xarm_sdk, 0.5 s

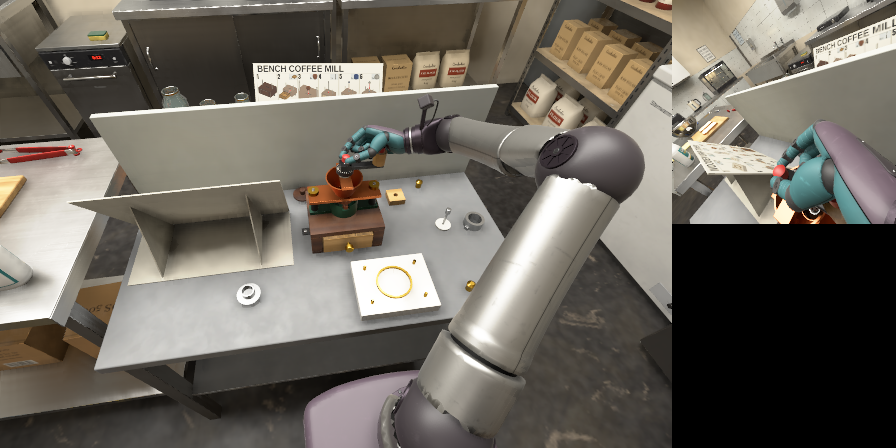R 601 24 1014, -34 87 -36, 94 35 -2, 3, tips 16 34 124, 16 59 125, 7 45 63, -10 42 56, -22 42 51. Base. Head -9 50. Camera 19 141 1483, 63 -10 -77, -15 -99 0
arm.set_servo_cartesian([601.0, 23.7, 1014.2, -176.6, -68.9, 107.5])
arm.set_gripper_position(28)
arm.move_thumb(15.6, 33.6, 123.6)
arm.move_index(15.8, 58.6, 125.1)
arm.move_middle(6.7, 44.8, 63.2)
arm.move_ring(-9.8, 41.7, 56.5)
arm.move_little(-21.8, 41.9, 51.4)
base.move(0.0, 0.0, 0.0)
head.move(-8.9, 50.0)

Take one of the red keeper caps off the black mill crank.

arm.set_servo_cartesian([598.0, 19.0, 1057.3, -176.2, -68.9, 105.6])
arm.set_gripper_position(0)
arm.move_thumb(18.6, 58.6, 112.6)
arm.move_index(20.7, 31.6, 112.1)
arm.move_middle(6.7, 44.8, 63.1)
arm.move_ring(-9.9, 43.2, 55.8)
arm.move_little(-21.4, 41.9, 51.4)
base.move(0.0, -0.1, 0.0)
